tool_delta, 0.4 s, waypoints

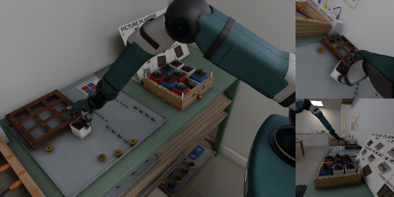R -254 658 625, -10 99 -6, -84 -5 55, 82, tips 15 29 124, 26 143 97, 4 108 125. Base. Camera 730, -1 65 76, 100 1 0

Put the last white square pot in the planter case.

R499497514500501501499t500500500i500500500m500500500 B500500500
